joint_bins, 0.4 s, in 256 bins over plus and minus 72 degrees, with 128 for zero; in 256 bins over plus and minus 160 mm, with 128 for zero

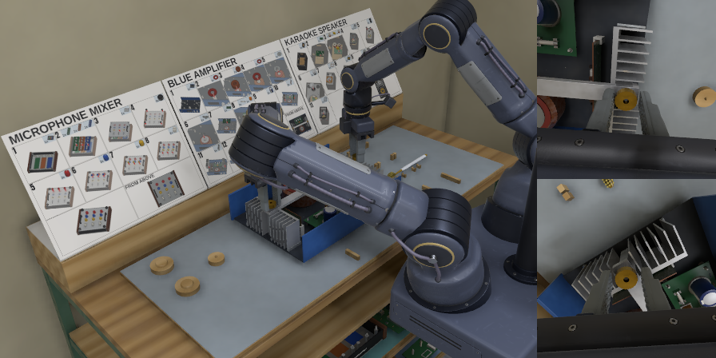R joints -42 53 -49 89 21 54 111, 516 -124 960, 0 0 -100, -89 45 0, 34. L joints 28 51 51 90 -61 73 -138, 518 190 960, 0 0 -100, 0 100 0, 29. Torso joints 563. Base. Camera -377 949 1730, 65 -55 -51, -67 -74 -6

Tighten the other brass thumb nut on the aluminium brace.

129 128 129 128 127 128 125 90 128 128 127 128 128 128 130 79 128 128 128 128
